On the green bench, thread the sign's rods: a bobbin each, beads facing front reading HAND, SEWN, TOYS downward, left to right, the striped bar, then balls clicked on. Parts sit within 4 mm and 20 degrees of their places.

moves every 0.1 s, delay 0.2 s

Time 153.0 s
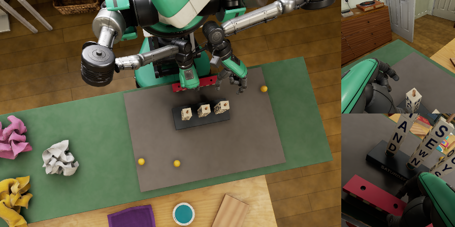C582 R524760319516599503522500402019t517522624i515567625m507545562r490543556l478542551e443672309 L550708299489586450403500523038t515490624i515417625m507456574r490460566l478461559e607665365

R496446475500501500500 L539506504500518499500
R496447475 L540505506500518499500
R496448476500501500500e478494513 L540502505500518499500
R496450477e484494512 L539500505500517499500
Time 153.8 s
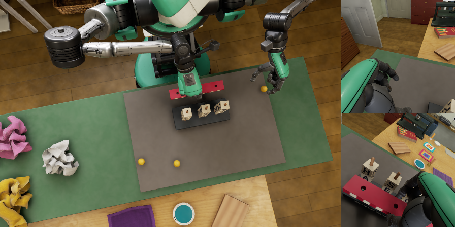C582 R521721301516599503520500402019t516522624i515567625m507545562r490543556l478542551e422665320 L581711304467586462425500566038t515490624i515417625m507456574r490460566l478461559e629704399

R499491496 L509498501
hold
R500499500
hold
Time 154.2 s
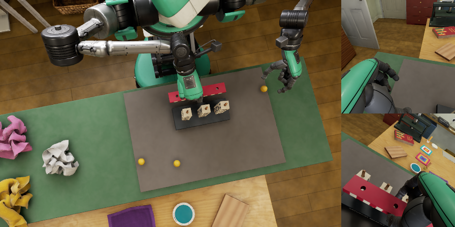C582 R521713297516599504520500402019t516522624i515567625m507545562r490543556l478542551e421665320 L588710305465586464428500569038t515490624i515417625m507456574r490460566l478461559e629709404

hold
R503501496
R506502492
R511502486
R514502481
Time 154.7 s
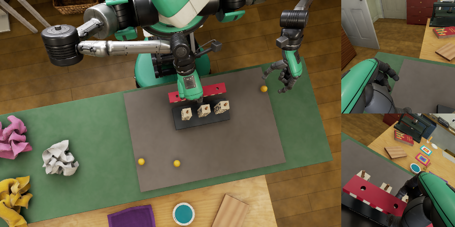C582 R521713297516599503520500402019t516522624i515567625m507545562r490543556l478542551e422665320 L589710305465586463428500569038t515490624i515417625m507456574r490460566l478461559e629709404

R516502479
R516502479
R513502483 L500499501
R509502488
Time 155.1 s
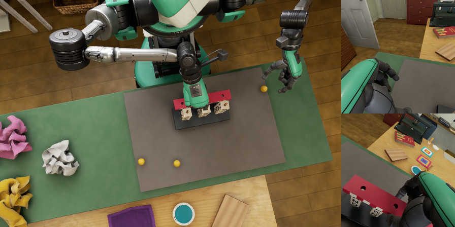C582 R527714290516599504520500402019t516522624i515567625m507545562r490543556l478542551e427666317 L589710305465586463427500569038t515490624i515417625m507456574r490460566l478461559e629709404

R504503495
R502504499e502498501
R500505500
R500505500499500500500
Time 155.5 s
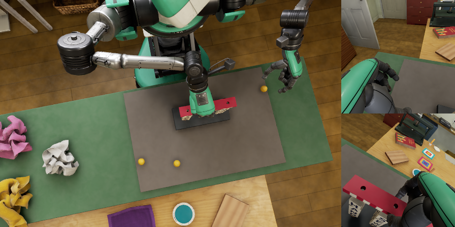C582 R531715285516599504520500402019t516522624i515567625m507545562r490543556l478542551e431667315 L589710305465586463427500569038t515490624i515417625m507456574r490460566l478461559e629709404

R500506500
R500507501
R499509500
R500511500
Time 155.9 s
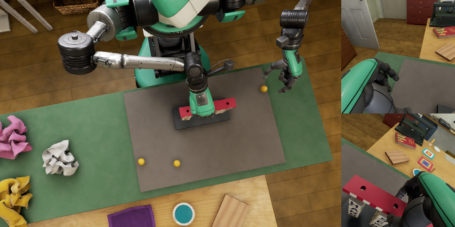C582 R531717285516599503520499402019t516522624i515567625m507545562r490543556l478542551e432666315 L589710305465586463427500569038t515490624i515417625m507456574r490460566l478461559e629709404

R500511500
R500510500
R500507500
R500504500
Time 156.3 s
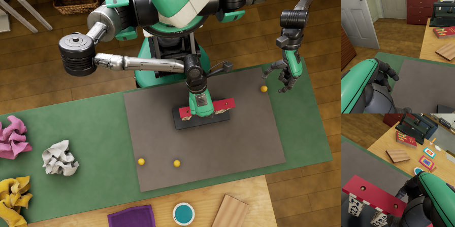C582 R531722285516599503520499402019t516522624i515567625m507545562r490543556l478542551e432667314 L589710305465586463427500569038t515490624i515417625m507456574r490460566l478461559e629709404

R500502500
hold
hold
R500501500t500509499i501491498
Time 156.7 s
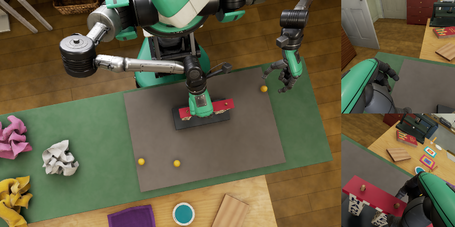C582 R531724285516599503520499402019t516522624i515567625m507545562r490543556l478542551e432668314 L589710305465586463427500569038t515490624i515417625m507456574r490460566l478461559e629709404

R500502500t500503500i500497500
Rt500499500i500501500
Rt500499500i500501500
Rt500498500i500502500
Rt500498500i500502500
Rt500495500i500507500m500499502r500499501l500499501
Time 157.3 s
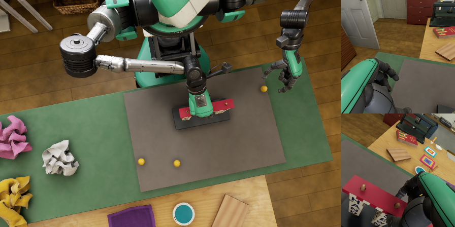C582 R531724285516599503520499402022t516520624i515568626m507545562r490543556l478542551e432668313 L589710305465586463427500569038t515490624i515417625m507456574r490460566l478461559e629709404

R499498500t500492500i500512500m500499506r501497503l500500503
R499494500t500494500i500510500m500500507r500498506l500499504
R498488499t500498500m500500506r500499505l501497504
R492481495m499500506l501498505
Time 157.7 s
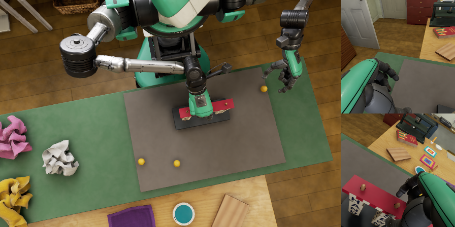C582 R531724285516599503520499402032t515513624i515578626m507544566r490540558l478541553e432668314 L589710305465586463427500569038t515490624i515417625m507456574r490460566l478461559e629709404

R484476490r500500502
R473477483501502498500r500500502
R463483476501505497500m500500501r500500502l501500502e469505509
R456492472501507495500r500500502
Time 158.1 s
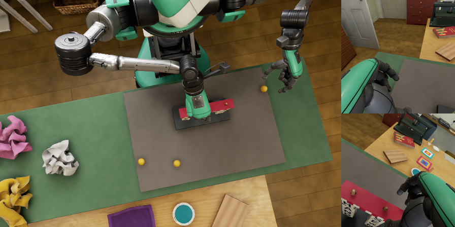C582 R528718283516599503520499402035t515513624i515581626m506544573r490540562l478539558e428668315 L589710305465586463428500569038t515490624i515417625m507456574r490460566l478461559e629709404

R454500470501509494500r500500502
R453509470501510494500
R454514470500510494500m500500501
R455518472500510493500e468523511
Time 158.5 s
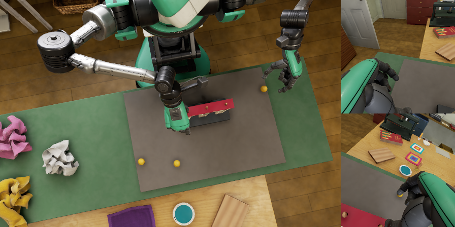C582 R512714272523597502511500401035t515513624i515581626m506544574r490540565l479539560e414672318 L589710305465586463428500569038t515490624i515417625m507456574r490460566l478461559e628709404

R456520473500511493500e472521512
R456522473500511493500e474521513
R457525473499511494500
R458528474499511494500
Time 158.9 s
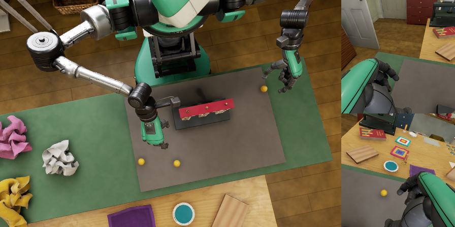C582 R494720260532595499497500400035t515513624i515581626m506544574r490540566l479539560e401682322 L589710305465586463428500569038t515490624i515417625m507456574r490460566l478461559e629709404

R460530475499510493500
R462533476498510493500
R463536477498510494500
R467537479498509495500
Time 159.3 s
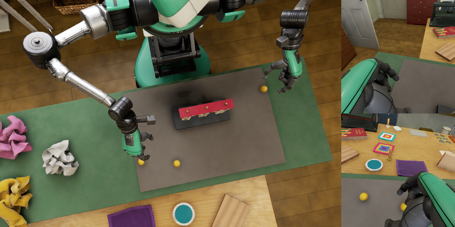C582 R476733248542590492481500402035t515513624i515581626m506544575r490540566l479539560e392691327 L589710305465586463428500569038t515490624i515417625m507456574r490460566l478461559e629709404

R471538481499508495500
R477535485499506497500e496510502 L500500500
R483530488499503498500e499505500
R490522492
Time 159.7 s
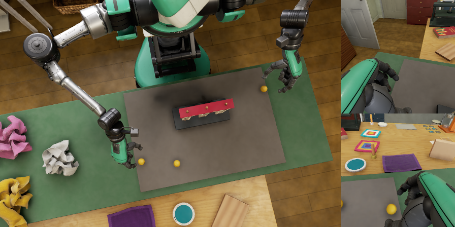C582 R463748239547587485469501405035t515513624i515581626m506544575r490540566l479539560e387699331 L589710305465586463427500569038t515490624i515417625m507456574r490460566l478461559e629709404

R496516496
R499508498
hold
hold
